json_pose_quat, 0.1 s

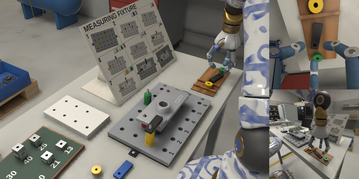R 279 -468 61, 1 0 -100, 79 -61 0, 43, tips 0 -29 146, 26 14 147, -26 15 146. Base. Camera 85 442 593, 45 -67 -60, -83 -55 -1
{"arm": {"position": [0.279, -0.468, 0.061], "rotation": [0.001, -0.898, -0.441, -0.003], "gripper": 0.043, "thumb": [0.000, -0.029, 0.146], "index": [0.026, 0.014, 0.147], "middle": [-0.026, 0.015, 0.146]}, "base": [0.000, 0.000, 0.000]}

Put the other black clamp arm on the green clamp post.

{"arm": {"position": [0.279, -0.468, 0.054], "rotation": [0.004, -0.949, -0.316, -0.001]}}
